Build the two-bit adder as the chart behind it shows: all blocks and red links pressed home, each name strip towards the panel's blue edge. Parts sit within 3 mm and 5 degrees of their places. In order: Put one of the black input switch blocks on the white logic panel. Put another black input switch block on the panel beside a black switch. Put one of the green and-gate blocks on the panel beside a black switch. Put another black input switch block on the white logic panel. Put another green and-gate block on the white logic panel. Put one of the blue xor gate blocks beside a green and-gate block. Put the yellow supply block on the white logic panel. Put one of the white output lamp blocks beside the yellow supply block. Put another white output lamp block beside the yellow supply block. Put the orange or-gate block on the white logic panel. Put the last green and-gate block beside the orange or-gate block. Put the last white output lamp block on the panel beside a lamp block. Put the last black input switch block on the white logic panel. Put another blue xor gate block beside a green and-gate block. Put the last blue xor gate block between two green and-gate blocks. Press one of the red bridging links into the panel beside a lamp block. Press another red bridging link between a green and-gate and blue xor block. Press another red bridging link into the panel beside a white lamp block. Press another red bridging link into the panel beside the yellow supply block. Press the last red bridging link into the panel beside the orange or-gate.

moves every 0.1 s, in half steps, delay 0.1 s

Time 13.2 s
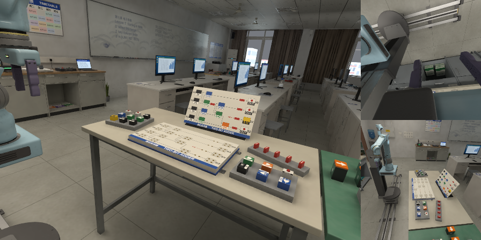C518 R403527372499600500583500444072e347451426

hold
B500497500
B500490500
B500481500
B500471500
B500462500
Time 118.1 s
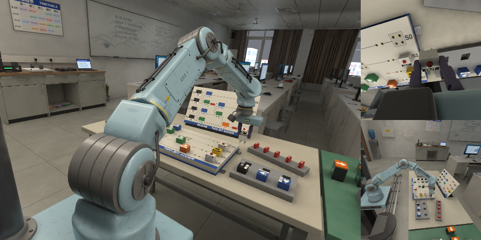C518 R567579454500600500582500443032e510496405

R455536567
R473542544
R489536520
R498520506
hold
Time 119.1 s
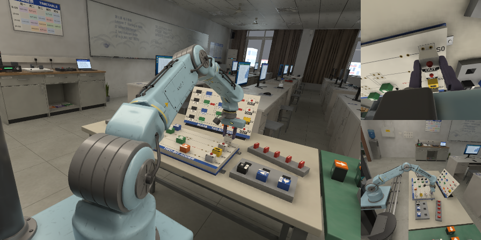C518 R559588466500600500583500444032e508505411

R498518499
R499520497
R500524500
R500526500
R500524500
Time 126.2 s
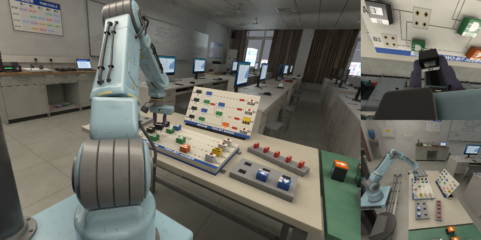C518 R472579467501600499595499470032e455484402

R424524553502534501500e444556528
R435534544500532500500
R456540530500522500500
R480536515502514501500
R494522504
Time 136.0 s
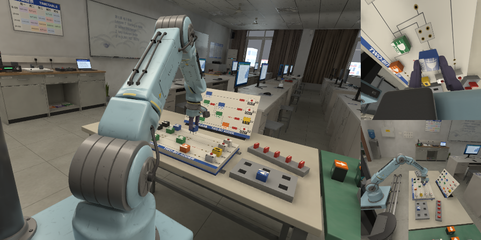C518 R515583471500600499563501577032e493488405

R483538520500480500500
R494522506
R500506500
hold
R500500500500500500500
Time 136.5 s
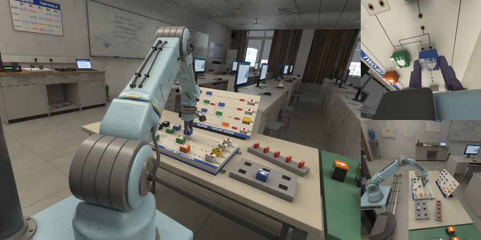C518 R513588473500600499556501583032e493492408

R500502500
R501506498
R503510497
R503514497
R501520498
R498524499
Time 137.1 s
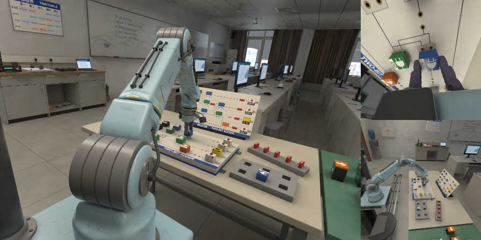C518 R513591473500600499556501583032e494493409

R500526500
R502522501
R500520500
R502508501498500499500
R500496500
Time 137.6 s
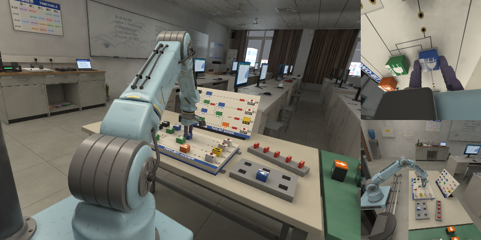C518 R513594473500600499556501583032e494495410

R500494500
hold
hold
R502494501500500500513
hold
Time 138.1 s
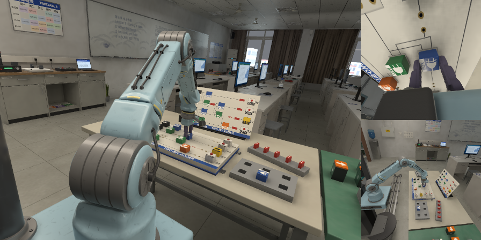C518 R513594473500600499556501583033e494495410

hold
hold
R500486500
R499464497
R509448484
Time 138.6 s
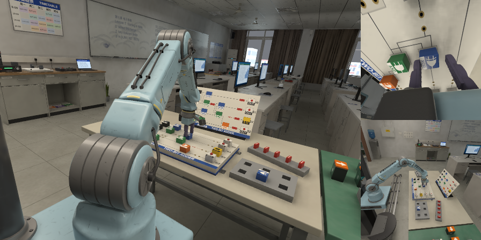C518 R513590473500600499556501583045e494492408

R528446461
R549458440
R560476427
R564492420
R566498421500502500500
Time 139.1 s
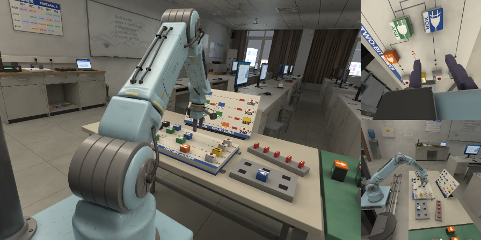C518 R525581456500600499556501583045e500480396

R566498421
R567500419e528476461
R564500420e527480463
R564500422
R564500420498502499500
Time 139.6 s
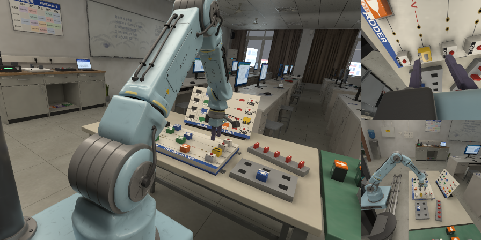C518 R543581434500600499557501582045e509474385

R564500420
R564500422
R566500421
R566500421500502500500
R564502420
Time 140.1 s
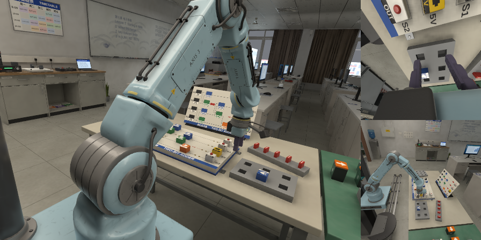C518 R560581412500600499558501582045e519471373

R563508424
R560514427
R546522444
R529528463500502500500
R514524484
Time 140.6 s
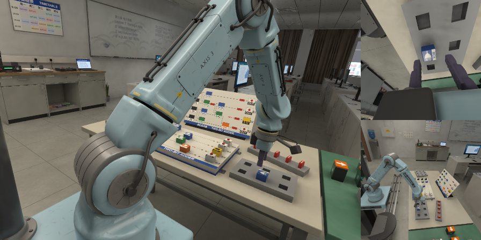C518 R574585395499600499558501581045e529473365

hold
R500502500
R500500500
hold
R502510501
R503526499
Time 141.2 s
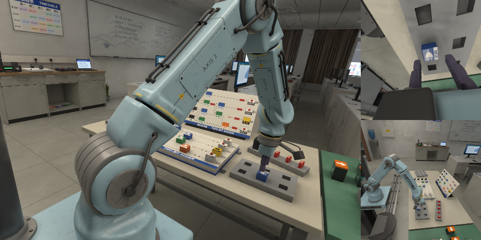C518 R574587395500600499559501581045e531474365

R503536499
R502534501e515518513
R503524503502500501460e508514513
R505512504502500501460e504508508
R503504503500500500460e501504503
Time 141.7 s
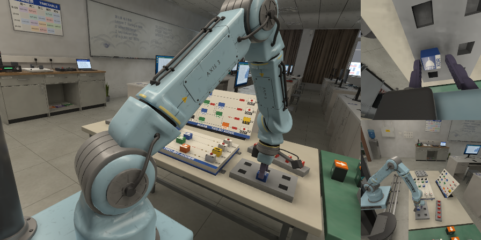C518 R575595395499600500559500581040e534478368

R501500503500500500465
hold
hold
hold
hold
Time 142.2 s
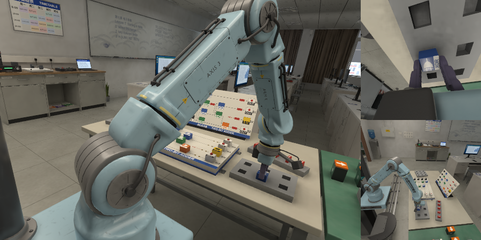C518 R576595395499600500559500581032e534479368

R498476499
R495452503500502500500
R479434520500512500500
R457434541500528500500
R439452558498548499500
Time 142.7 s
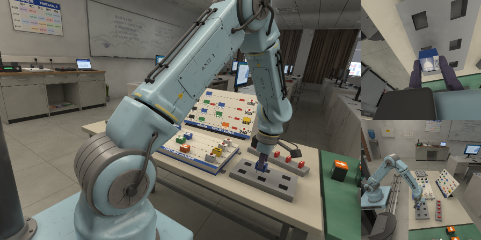C518 R571582400499600500567500574032e525471367

R428474567498564499500
R423490574500572500500
R421496573500576500500
R421500575500576500500
R422502576500576500500
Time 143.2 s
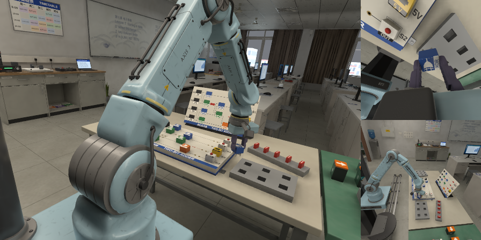C518 R550579419500600500599500516032e507470381

R423500574500576500500e425514555
R421500575500578500500
R419500574500576500500
R421500573500576500500
R421500575499578502500
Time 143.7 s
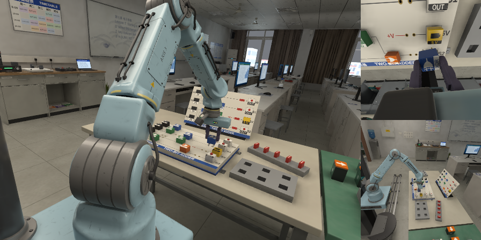C518 R529579440500600499584499446032e486475394

R421500575499578502500
R423500574500576500500
R421502575500576500500e419544536
R421502573500576500500
R421500573500578500500
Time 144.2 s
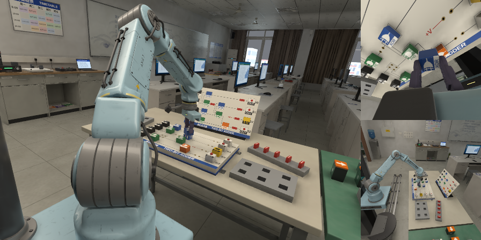C518 R507579460500600499527499404032e465486405

R423502574502578501500
R423510574502576501500
R429524567500574500500
R436534559500570500500
R460540539502552501500
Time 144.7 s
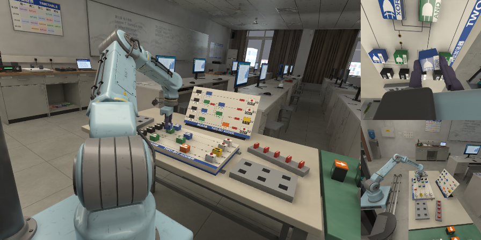C518 R488583479500600498457499410032e450503413

R482538517502532501500
R498524506500516500500
hold
hold
hold
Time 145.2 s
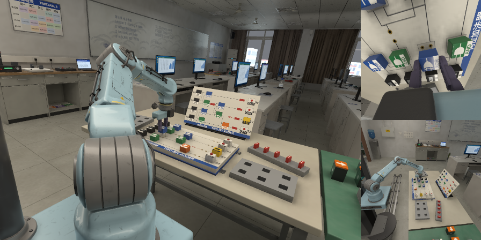C518 R485589482500600499444499417032e448509416

R503504499
R503510499
R502516501
R500520500
R500522500e492516504
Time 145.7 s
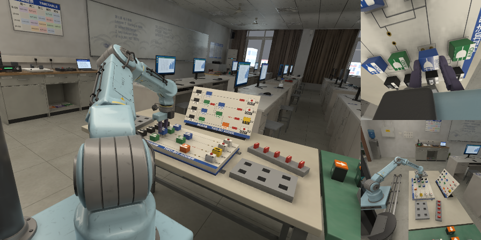C518 R485592482500600499444499417032e448510416

R500524500
R500524500
R500520500
R500508500500500500500
R501498498
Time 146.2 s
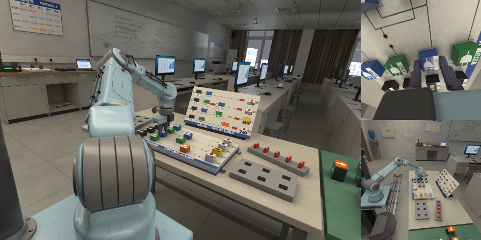C518 R485594482500600499444499417032e447512417

R501494498
hold
hold
R500494500500500500513
hold
hold
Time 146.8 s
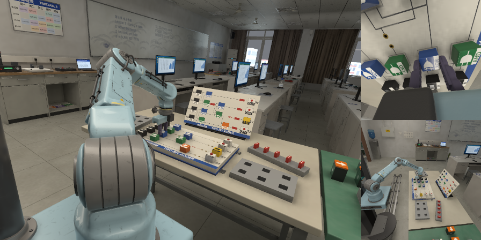C518 R486594482500600499444499417041e447512417

R501498498
R500486500
R502462501
R521446499500496500500
R558446492501490498500
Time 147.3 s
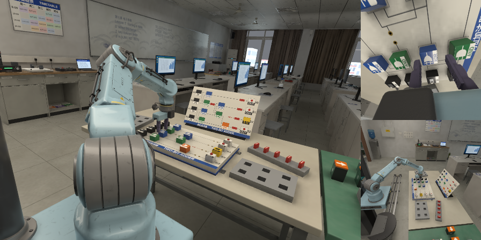C518 R487587482500600499445499416045e449508416

R588460487499480497480
R602476483497470497500
R609492483497464495500
R609498481497464495500
R607498481497464495500e566498505
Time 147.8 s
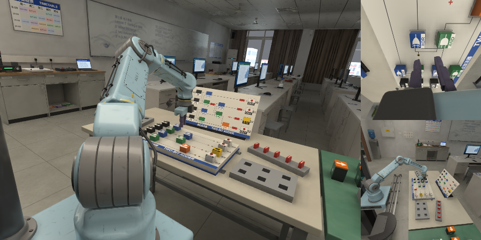C518 R514581477504600498470499405025e467502416

R609500481500462494500e566500503
R609500481500462494500e570500500
R609500481500462494500
R609500483500462494500
R609500483500462494500
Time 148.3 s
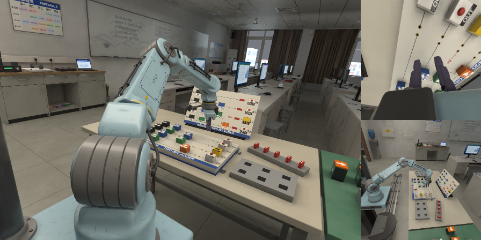C518 R544581472509600500506499400025e486503416

R609500483502464494500
R607500483502464494500
R609498483502462494500
R609500483502462494500
R609504483504462495500
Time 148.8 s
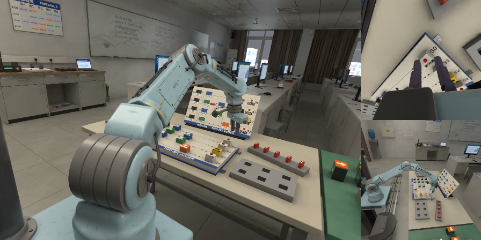C518 R574581467513599505541499409025e510507411

R602510483504464495500
R582516487504470495500
R555524493503478497500
R528522497503486497500
R511512499501494498500
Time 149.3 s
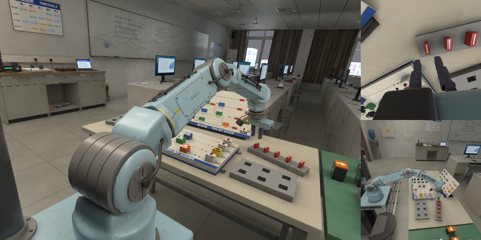C518 R593585464514598512563500422025e526514406

hold
R500500500
hold
R504502501
R509510505500504500500
R511522504
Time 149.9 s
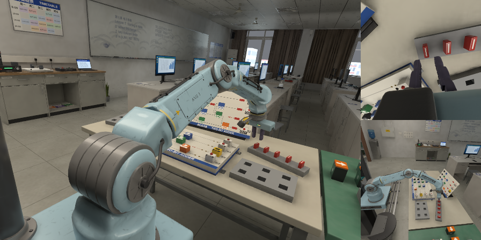C518 R594586464515598511563500422025e527516407

R508530503502502501500
R504534501502502501500
R502536501
R501526498500500500474
R502514494
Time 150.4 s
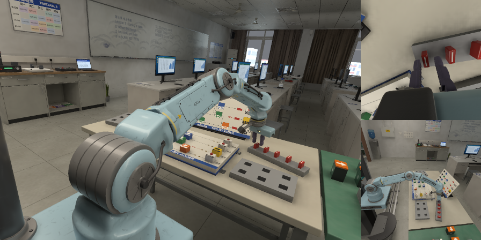C518 R596594464515598512561500421025e528521407

R503504497
hold
R500500500
hold
hold
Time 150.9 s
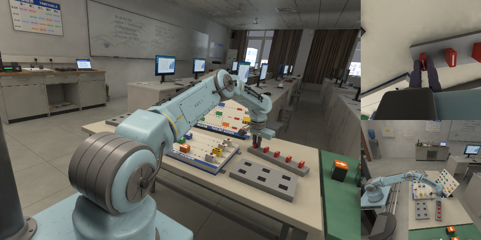C518 R596595464515598512561500421010e529522407

hold
hold
R500480500
R496456501500502500500e487480502
R480436504500516500500
R460432508500534500500
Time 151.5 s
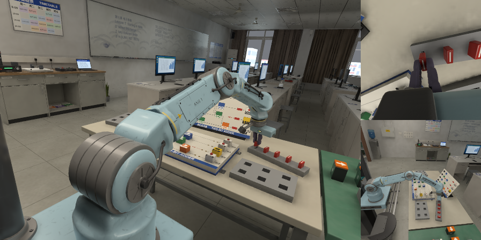C518 R595589464515598511559500420010e526517408

R433444512500548500500
R415466516498558499500
R405484519498562499500
R403496519499562502500
R404504517499562502500
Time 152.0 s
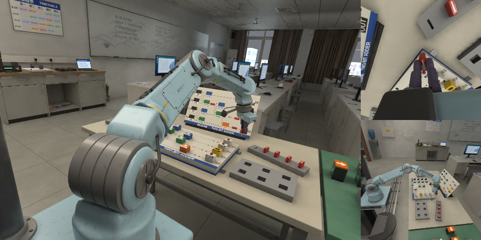C518 R575578468519598503514500401010e503508414

R406514517498562499500
R415528516498562499500
R428540514499560502500
R455542508499552502500
R478536503500542500500
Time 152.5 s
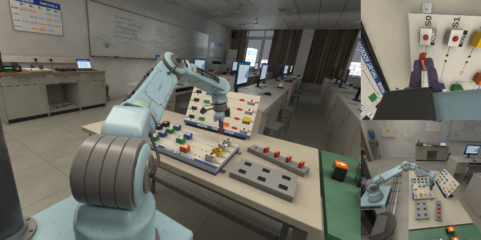C518 R552585472517598491457499410010e488515421

R494522500500524500500
hold
hold
hold
R499506502
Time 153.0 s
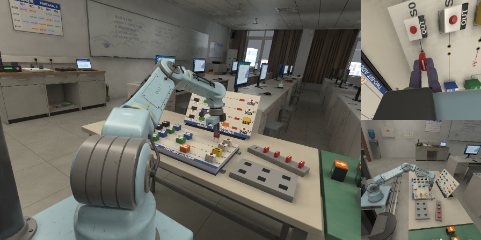C518 R551589472516598488444499417010e487518422

R499510504
R501516503
R502520501501500498500
R500524500e492516506
R500526500e494518506
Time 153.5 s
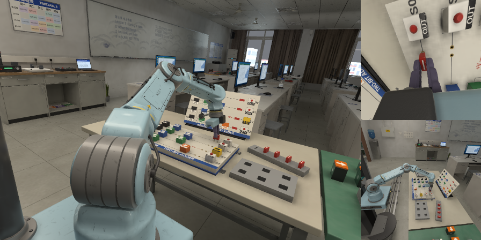C518 R551593473516598489444500417010e487521423

R500524500e499514504
R500520500e501510503
R500508500e500502500
R500498500e498496499
R500494500e498498499
